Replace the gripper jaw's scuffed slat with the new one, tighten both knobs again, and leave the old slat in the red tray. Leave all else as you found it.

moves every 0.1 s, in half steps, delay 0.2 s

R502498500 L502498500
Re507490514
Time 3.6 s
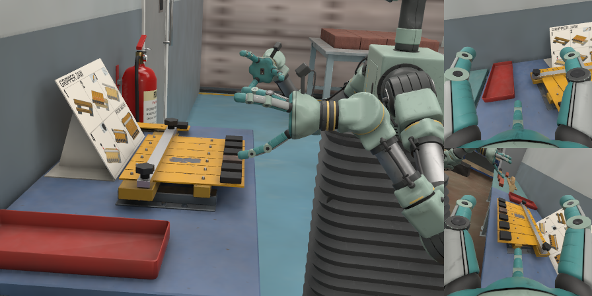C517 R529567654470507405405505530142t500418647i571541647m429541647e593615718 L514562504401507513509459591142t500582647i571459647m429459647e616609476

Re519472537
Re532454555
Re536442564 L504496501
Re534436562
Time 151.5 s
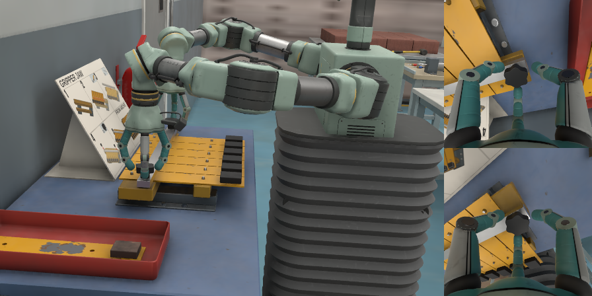C517 R465602642500600500585500553054t500465647i530518647m470517646e511539696 L460602532500600500524500403054t500535647i530483647m470482646e516544489

R502496500500354500500 L502496502500354500500
R502498502500354500500 L504496500500356500500
R502498502498356500500 L504496500500356500500
R502498502498356500500 L504496500500356500500
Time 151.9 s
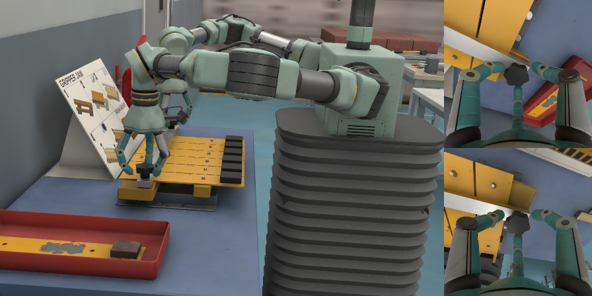C517 R465602642500600500519500598054t500465647i530518647m470517646e512535695 L460602532500600500588500452054t500535647i530483647m470482646e517538490

R504498500500354500500 L502496502500354500500
R502498500500354500500 L502496502498354500500
R502496500500354502500 L502496502498354500500e495474518
R502496502500362500500t500504500i496497500m503498501 L502498500500362500500t500496500i496502500m503502500e496486512
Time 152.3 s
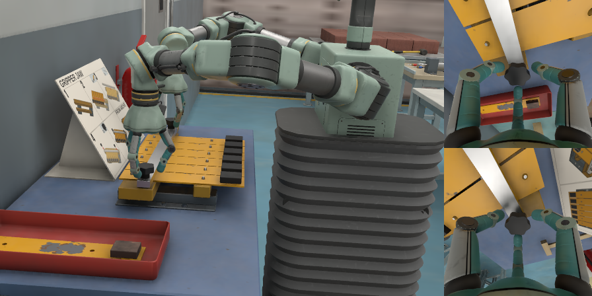C517 R465602642500600500433500574054t500465647i530518647m470517646e512532694 L460602532500600500591500541054t500535647i530483647m470482646e517531492

R504498502500396500500t500512500i489494500m509495501 L502498500500396500500t500488500i490506500m510506500
R504498502500436500500t500512500i489494500m510494500 L502498500500438500500t500488500i489506500
Rt500503499i495498498m504498498 L502496500500474500500t500498500i497502500
Rt500510495i485490492m514492493 Lt500493497i492505496m506504497
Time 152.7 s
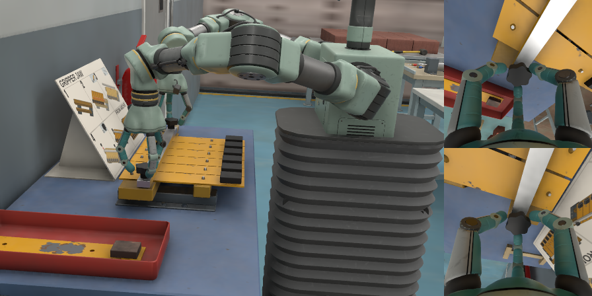C517 R465602642500600500402500522041t500473647i524514647m475515647e512531694 L460602532501600500551499586042t500529647i524486647m475486647e517528493

Rt500518491i476484485m523487487 Lt500482491i479512487m518510489
Rt500519492i476484486 Lt500472485i469517479m528516481
Rt500518492 Lt500472485m528515481
L502494500
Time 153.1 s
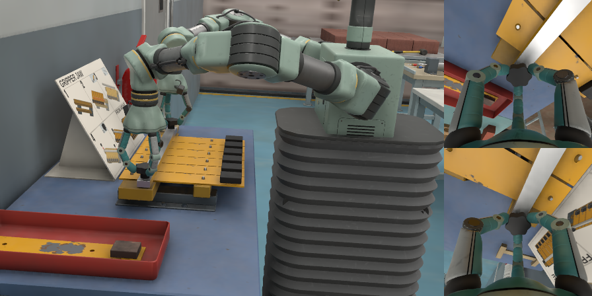C517 R465603642500600500401500515034t500475646i522513646m479512645e512531694 L460603532501600500545499589034t500528646i521488645m479489645e517528493

Li471518481
R502496500500506500500 L502494500500506502500
R502496500500542500500 L502494500500542502500
R502496500500582500500 L502494500500584502500
R502496500500616500500 L502494498500618500500
R502496502500630500500 L502494498500630500500t500477489i474517483m524515485
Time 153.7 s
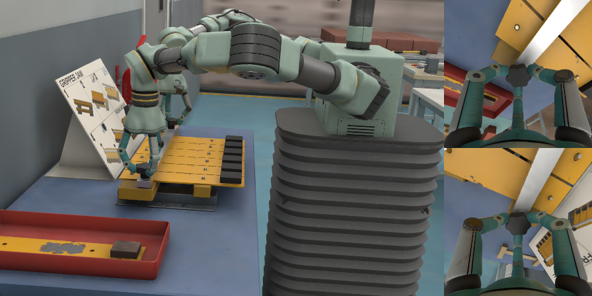C517 R465603642500600500402500520034t500475646i522513646m479512645e512531694 L460603532500600500549499587033t500526646i521487645m480488645e517528493

R502496502500634500500 L502494498500632500500t500482492i480514488m517511490
R502496502500634502500i477484487e494520502 L502494498500634500500t500480491i477515486m520513488
R502496502500634502500t500521490i474482484m524487487 L504494498500634500500t500477489i474517483m524515485
R502496502500634502500t500524488i471481481m528485484 L504494498500634500500t500474487i470519480m526517482
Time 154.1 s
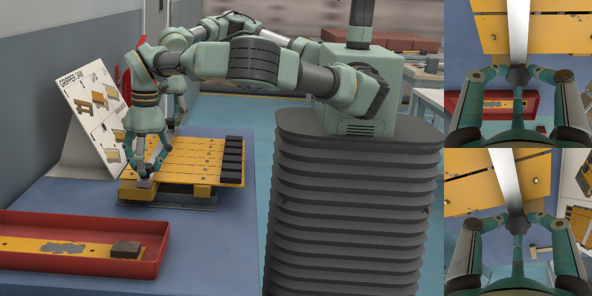C517 R465603642501600500436501577034t500475646i522513646m479512645e512533694 L460603533500600500593499537033t500526646i521487645m480488645e517534491

R502496502500634500500t500527486i468480478m530484481 L504494498500634500500i470519479
R502496502500634500500 L504494498500634500500
R502496502500634500500 L504494498500634500500t500475487
R502496502502632500500i469479478 L504494496500632500500
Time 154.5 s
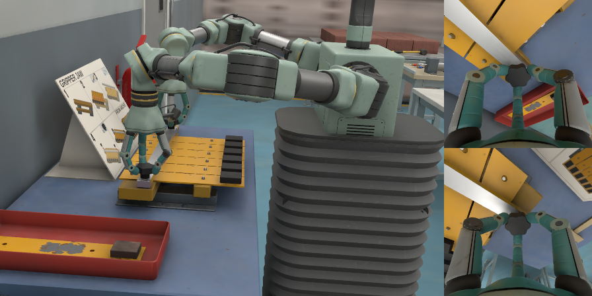C517 R465603642500600499506501600033t500475646i521512646m479512645e512535695 L460603533500600500593500463033t500526646i521487645m480488645e516540489

R502496502502616500500 L504494496500616500500
R502496502502598500500 L504494496500598500500
R502496502500582500500 L504494496500582500500
R502496502500576500500 L504494496498576502500
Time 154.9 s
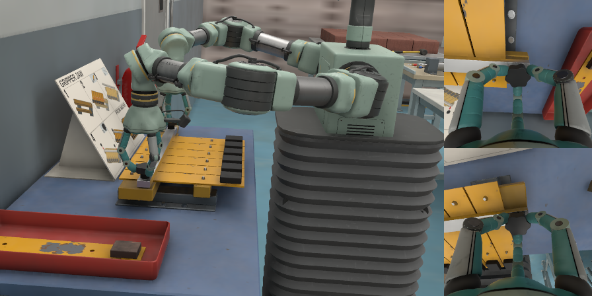C517 R465603642500600500571500570033t500475646i521512646m479512645e511538696 L460603533501600501544500410033t500525645i521486645m480487645e516545489

R502496502500574500500 L504494496498574502500t500476488i471521479m527518481
R502496502500576500500 L504494494498572500500
R502496502500576500500 L502494494500572500500
R502496504500574500500 L502494494500572500500
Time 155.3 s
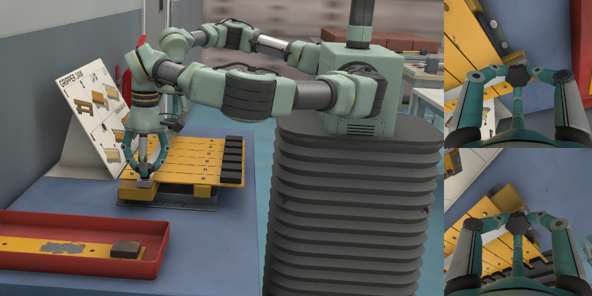C517 R465603642500600500595500532033t500475646i521512646m479512645e511539696 L460603533500600500500500400033t500525645i521486645m480487645e516548489

R502496504502574500500 L502494494500574500500
R502496504500574500500 L502494494498574500500
R502496504500576500500 L502494494498574502500i472522479m528518481
R502496504500576500500 L502494494498574502500
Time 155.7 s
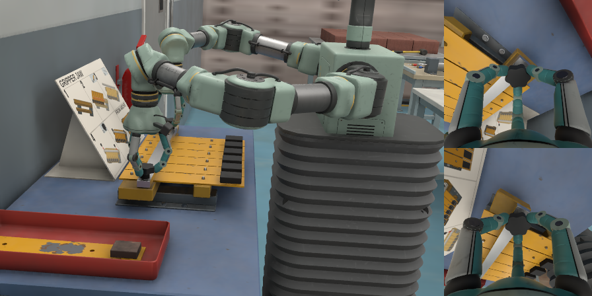C517 R465603642500600500600500490033t500475646i521512646m479512645e511541696 L460603533501600501460501408033t500525645i520486645m479487645e515551489

R502496502500574500500 L502494494500574502500
R502496502500574500500 L502494494498574500500
R502496502500574500500e496522498 L502494494498572500500
R504494502500574500500 L502494494498572500500
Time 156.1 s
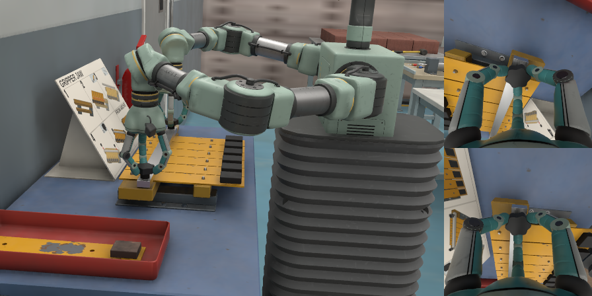C517 R465603642500600499587500450033t500475645i522512646m479512645e511543696 L460603533500600501426501432033t500525645i520486645m479487645e515554489

R504496504500574500500i469478477m529483481 L502494494500572502500
R504496502500574500500 L502494494500574502500
R504496502500576498500 L502494494500574502500i474523480m529517481
R504496502500576498500 L500494496498574500500
